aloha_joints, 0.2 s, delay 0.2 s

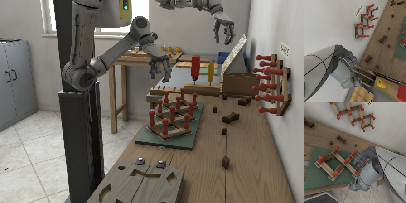R joints -18 -1 -65 129 -58 -112 70, 278 -68 985, 0 1 -100, 77 -64 0, 59, tips 12 13 134, 25 88 135, 6 88 135, -11 43 71. L joints 39 72 -47 128 64 -54 19, 561 249 1108, 0 0 -100, -71 71 0, 46, tips 13 -20 134, 26 -82 135, 6 -81 135, -11 -43 71. Torso joints 894. Camera 413 -1218 1275, -14 94 -33, 99 14 0
[0.680, 1.263, -0.821, 2.238, 1.125, -0.939, 0.336, 0.44, 0.013, -0.020, 0.134, 0.026, -0.082, 0.135, 0.006, -0.081, 0.135, -0.011, -0.043, 0.071, -0.311, -0.018, -1.127, 2.245, -1.019, -1.961, 1.225, 0.57, 0.012, 0.013, 0.134, 0.025, 0.088, 0.135, 0.006, 0.088, 0.135, -0.011, 0.043, 0.071, 0.894]

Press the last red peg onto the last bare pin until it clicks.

[0.680, 1.264, -0.821, 2.238, 1.125, -0.938, 0.335, 0.44, 0.013, -0.020, 0.134, 0.026, -0.082, 0.135, 0.006, -0.081, 0.135, -0.011, -0.044, 0.071, -0.325, -0.026, -1.119, 2.243, -1.035, -1.970, 1.244, 0.57, 0.012, 0.013, 0.134, 0.025, 0.088, 0.136, 0.006, 0.088, 0.135, -0.011, 0.043, 0.071, 0.894]
